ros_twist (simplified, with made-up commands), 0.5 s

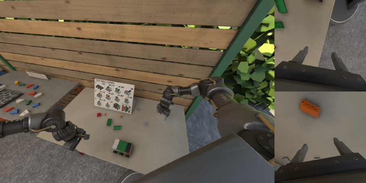R 478 -385 76, 0 0 -100, -95 -31 0, 87. L 428 250 151, 0 0 -100, -82 57 0, 77. Base. Camera 128 -28 815, 68 -24 -70, -33 -94 0

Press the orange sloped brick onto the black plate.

right_twist: {linear: {x: 0.074, y: -0.174, z: -0.035}, angular: {x: 0.00, y: 0.00, z: -1.08}}
right_gripper: {position: 0.087}
left_twist: {linear: {x: 0.000, y: -0.001, z: 0.000}, angular: {x: 0.00, y: 0.00, z: 0.00}}
left_gripper: {position: 0.077}
cmd_vel: {linear: {x: 0.000, y: 0.000}, angular: {z: 0.000}}
